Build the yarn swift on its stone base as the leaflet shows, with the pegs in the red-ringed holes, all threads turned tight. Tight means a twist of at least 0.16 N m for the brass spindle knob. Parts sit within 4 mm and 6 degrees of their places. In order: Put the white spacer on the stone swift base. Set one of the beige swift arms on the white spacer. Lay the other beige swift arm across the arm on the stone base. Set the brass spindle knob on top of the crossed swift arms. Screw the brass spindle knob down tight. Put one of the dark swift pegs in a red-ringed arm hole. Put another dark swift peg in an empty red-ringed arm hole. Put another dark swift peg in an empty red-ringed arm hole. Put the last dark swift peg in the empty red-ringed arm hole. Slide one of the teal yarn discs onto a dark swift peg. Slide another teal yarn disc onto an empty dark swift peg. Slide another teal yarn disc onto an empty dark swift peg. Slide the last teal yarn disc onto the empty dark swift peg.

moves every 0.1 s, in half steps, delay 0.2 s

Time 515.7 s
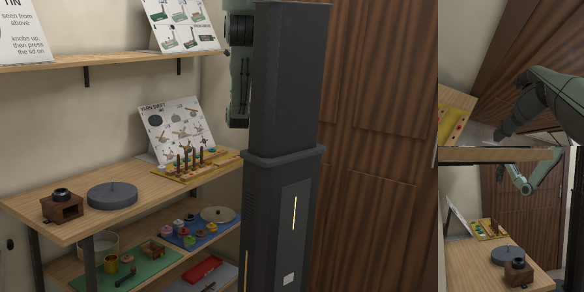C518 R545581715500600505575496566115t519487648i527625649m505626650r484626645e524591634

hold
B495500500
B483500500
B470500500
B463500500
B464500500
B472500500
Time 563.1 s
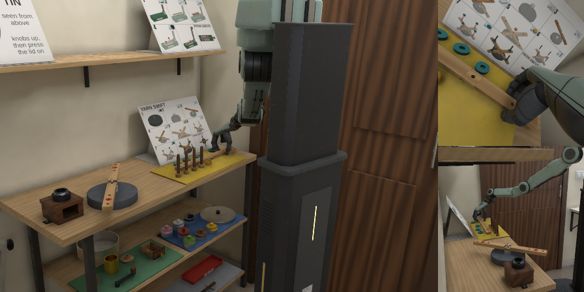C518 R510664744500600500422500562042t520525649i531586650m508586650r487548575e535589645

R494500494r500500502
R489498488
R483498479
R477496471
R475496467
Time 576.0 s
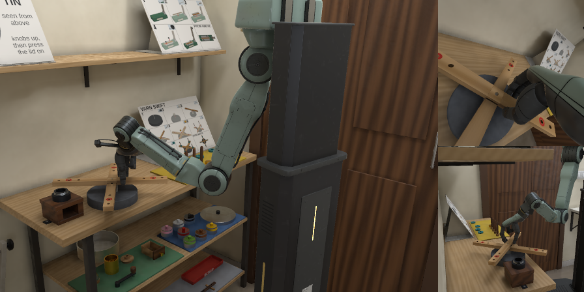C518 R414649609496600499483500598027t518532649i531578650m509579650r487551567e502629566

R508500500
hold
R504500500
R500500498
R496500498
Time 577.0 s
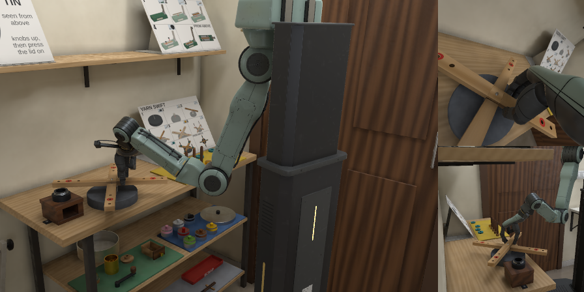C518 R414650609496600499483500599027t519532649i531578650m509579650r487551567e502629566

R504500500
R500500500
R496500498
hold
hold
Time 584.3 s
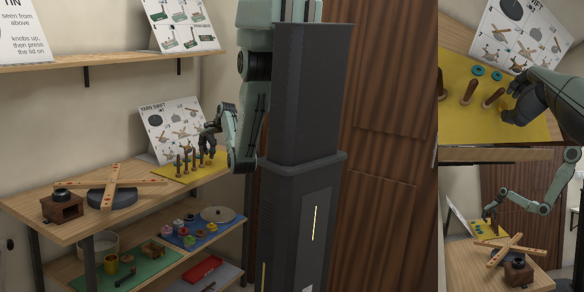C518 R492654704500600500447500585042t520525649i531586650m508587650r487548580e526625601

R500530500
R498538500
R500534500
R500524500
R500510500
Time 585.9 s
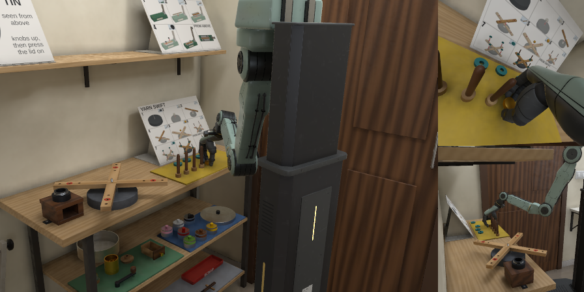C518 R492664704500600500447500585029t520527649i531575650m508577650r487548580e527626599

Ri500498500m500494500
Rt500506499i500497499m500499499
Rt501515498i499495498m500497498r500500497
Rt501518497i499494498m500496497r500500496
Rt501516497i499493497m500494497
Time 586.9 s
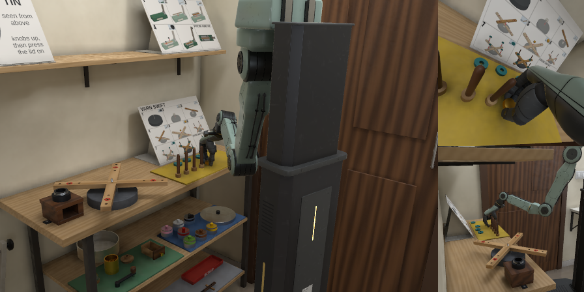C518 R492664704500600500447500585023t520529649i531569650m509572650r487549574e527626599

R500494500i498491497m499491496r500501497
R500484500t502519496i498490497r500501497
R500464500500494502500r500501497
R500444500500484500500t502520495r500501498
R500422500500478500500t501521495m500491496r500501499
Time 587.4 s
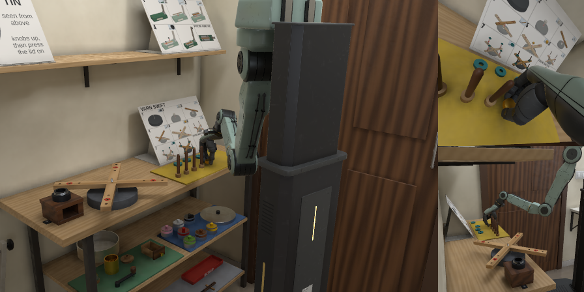C518 R492662704500600500447500585022t520529649i531569650m508572650r487550570e527626599

R500406500500472500500i498489496m499490496
R496404496498466500500
R488414491498464500500
R471428481498462500500
R455440468498462500500
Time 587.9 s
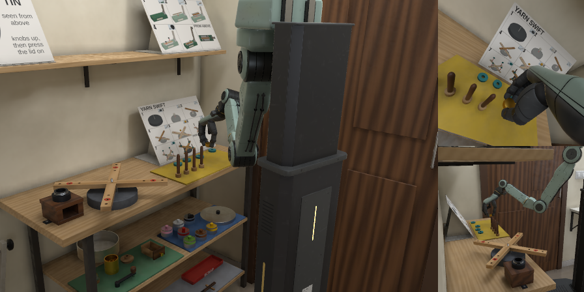C518 R492641704500600501429500571022t520529649i531569650m507572650r487551568e527621609

R438454455498464500500
R425468443498464500500
R417480438498466500500
R413492434498468500500
R411500432498470500500
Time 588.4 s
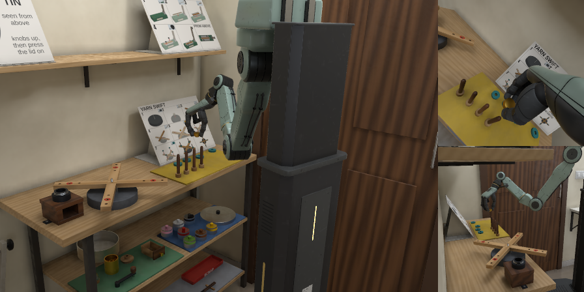C518 R476625692500600501408500539022t520529649i531569650m507571650r487551568e522617616

R413504432498468502500
R417506432498466502500
R421506429500466500500
R423508425500468500500
R424508421498468502500
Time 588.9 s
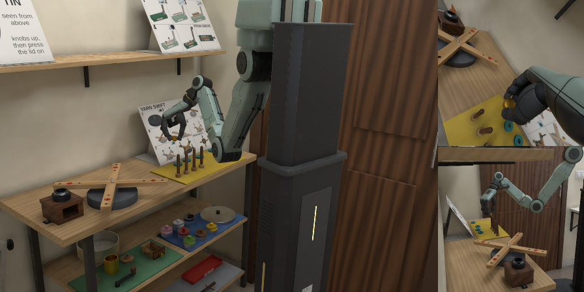C518 R453626673501600500400500509022t520529649i531569650m507571650r487551568e512618611

R426510419498468502500
R430512419498468502500
R434512417498468500500
R438512415500468500500
R438514413500468502500
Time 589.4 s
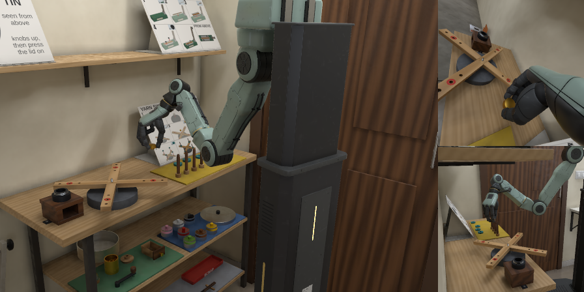C518 R434629653500600500402500481022t520529649i531569650m507571650r487551568e503619605

R440514411498468502500
R444514410498468500500
R444514412498468500500
R444514412498468502500
R446514414500470502500
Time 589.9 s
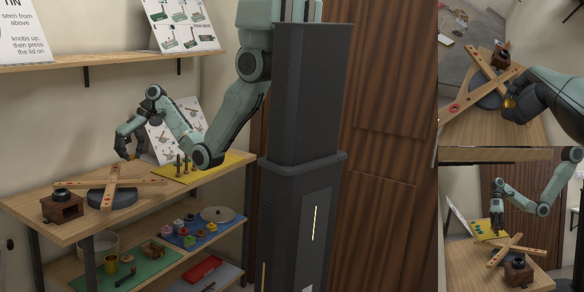C518 R416633626501600500414501449022t520529649i531569650m507571650r487551568e495619597

R455516426500474502500
R465518443498480500500
R479522467498488500500
R491522488
R500518498
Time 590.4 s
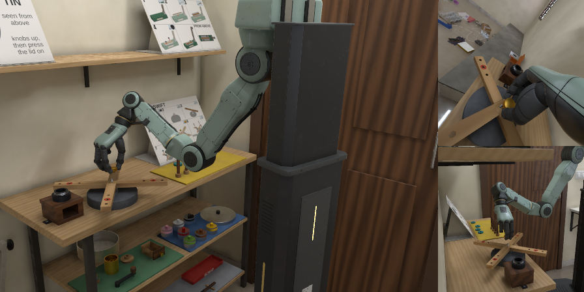C518 R403638606501600500429501429022t520529649i531569650m507571650r487551568e487618590

hold
hold
hold
hold
R500504500
R502510500
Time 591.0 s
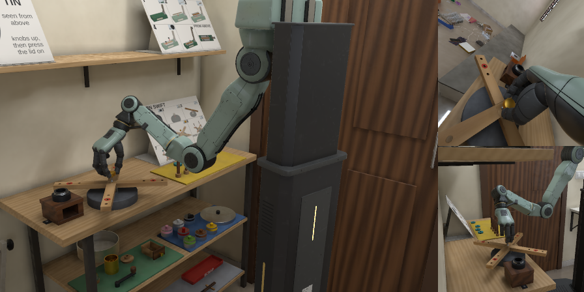C518 R403641605500600500430500429022t520529649i531569650m507571650r487551568e487618589

R502514500t501522494m500491496
R500514500
R500512500
R500510500
R500506500
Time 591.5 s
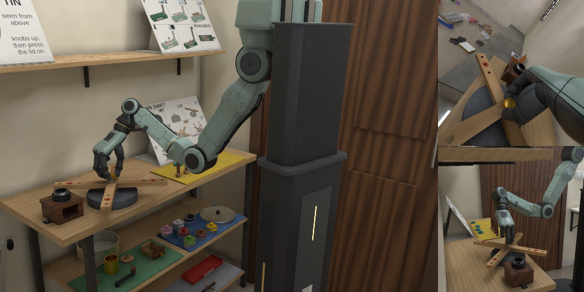C518 R403644605500600500429500429022t519529649i531569650m507572650r487551568e488619588

hold
hold
R498500500500526502500t501523494i498489496m500489496
R498500502500556502500i498488496
R498500502500570500500t501524493m500489495
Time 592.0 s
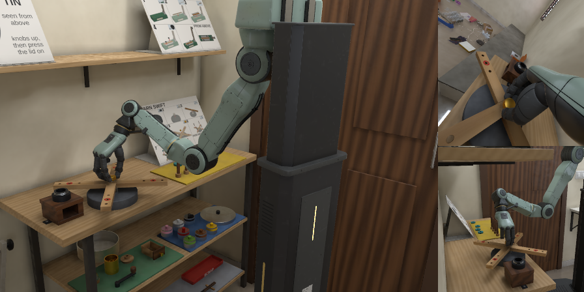C518 R403646605500600500428500431022t519529649i531569650m508572650r487551568e489619588

R496500502500576500500
R498500502500578502500
R498500502500576502500
R498500502502574500500
R498500502502574500500t504524494
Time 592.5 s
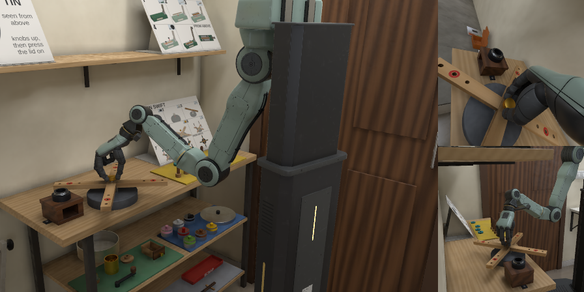C518 R403646606500600500401500487022t518530649i532568650m509572650r487551568e499627578

R498500502502574500500
R500500502500574500500
R500500502500574500500
R500500500502574500500
R500500500502576498500
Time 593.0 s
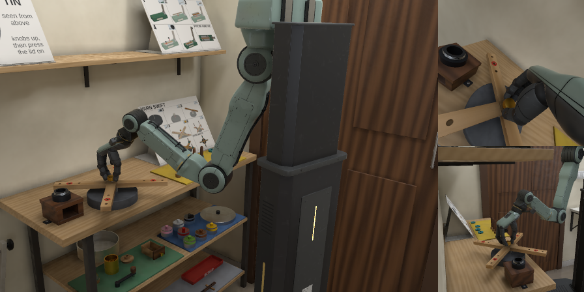C518 R402646607500600499421500561022t519530649i532568651m509572650r487551568e502629570

R500500500500580498500
R500500500500582498500
R500500500502570498500
R500500500502556498500
R500500500500532498500t505524494
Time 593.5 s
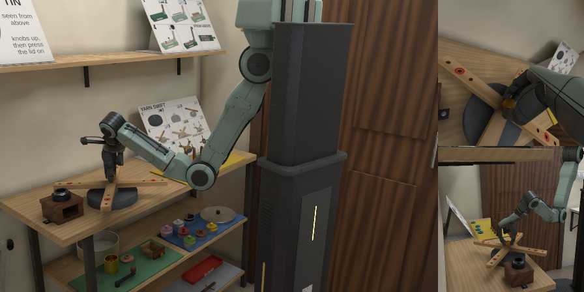C518 R403646608499600500484500599021t518530649i532568651m509573651r487551568e491625567

R498500498
hold
hold
Rt503512498i498494498m499494498
R498500498500496498500t499500500i500499500m500499500
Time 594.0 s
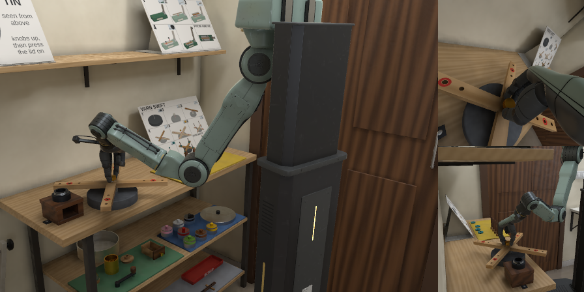C518 R403646608499600501504500600022t519530649i532568651m509573650r487551568e485622566

R498502498498494498500t500499500i500501500m500501500
R498502498498492500500
R498502498500480500500t500500499i500501500m500501500
R498500498500466500500t500499500i500501500
R498500498500444500500t500495499i500505499m500505499r500500501
R500500498500426500500t501494500i499510499m500510498r500498506
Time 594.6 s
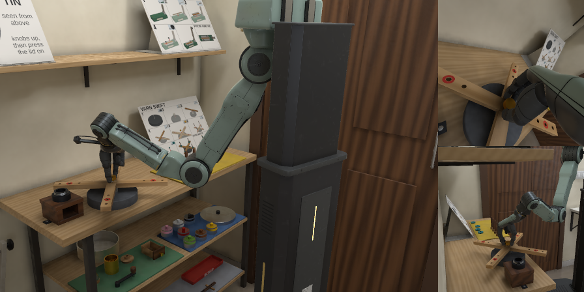C518 R403646608500600500495500600026t518528649i532570651m508575651r487551568e487623566

R502500498500422500500t501497500i499512499r500499506
R502500498500422500500t501501501m500504500r500499507
R500500496500424500500t501504500r500499506
R500500496498426502500r500499505
R500500498498426502500t500504500m500499500r500499503
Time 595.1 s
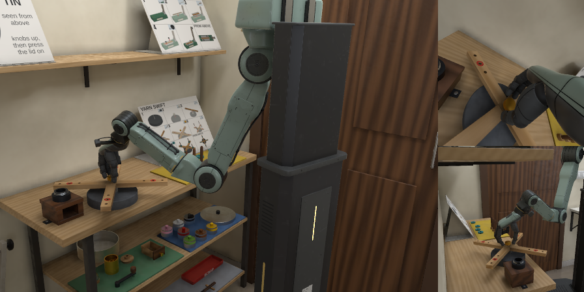C518 R402646607501600501435500576041t519523649i531582650m508585650r487550574e499628568

R502500500498426500500t500503500
R502500500498428500500
R502500498498426500500t500502500
R502500498498424500500
R502500500498422500500t499502500
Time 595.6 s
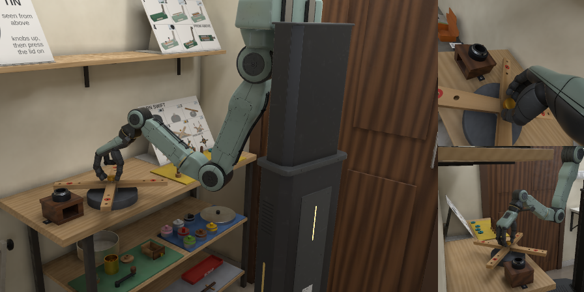C518 R402646606500600501401500516036t520528649i531583650m508583650r487548579e502628574

R502500500498420500500t499502500
R502500500498416500500
R502500502498422500500t499501500i500498501m500497500
R500498502498438498500i500496501m500495500
R500498500500458498500i500495500m500495500
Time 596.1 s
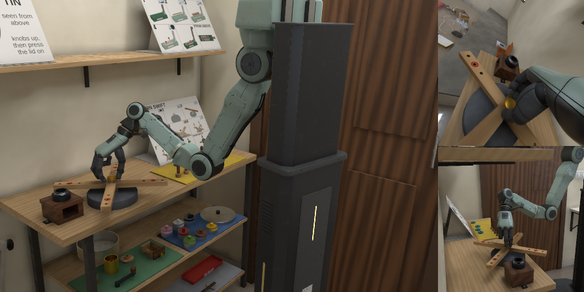C518 R403646605500600501418500443036t520528649i531583650m508583650r487548579e493622585

Ri500493500m500495500
R500498500498508500500t500506499i499497499m500499499
R500498500498530500500t501514497i499495498m500497498r500500497
R500500500500550500500t501521495i499493497m499494497r500500496
R498500498500570500500t502523494i499493498m499493497
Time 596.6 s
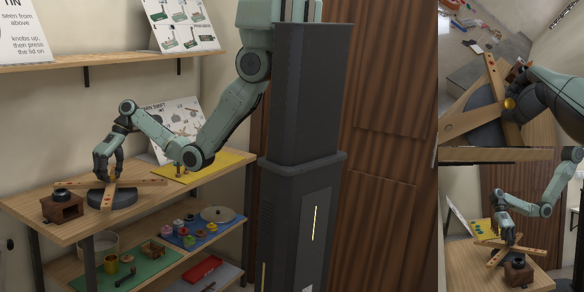C518 R403646605500600500438500422030t520528649i531576650m508577650r487548579e487618590

R496500496500582500500t503522494i499493498m499493498r500500497
R494498498500584500500i499492498m500493498r500500497
R494498498500582500500r500500497
R494500498502578502500i499493498r500501497
R494498500502576502500r500501497
